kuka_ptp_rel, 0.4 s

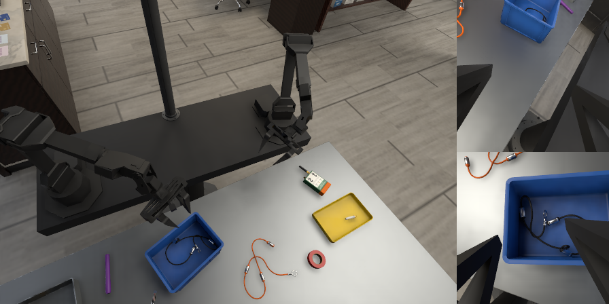R joints 52 4 97 164 -47 28, 390 -113 1028, 49 30 -82, 53 -85 1, 53. L joints 19 -28 140 66 48 102, 293 242 1033, 26 -81 -53, -89 -42 20, 66. Camera 644 -120 1750, -49 27 -83, 40 91 7

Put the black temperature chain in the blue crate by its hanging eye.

R: PTP_REL {A1 0.15, A2 -0.57, A3 0.37, A4 -0.19, A5 -0.13, A6 0.15}
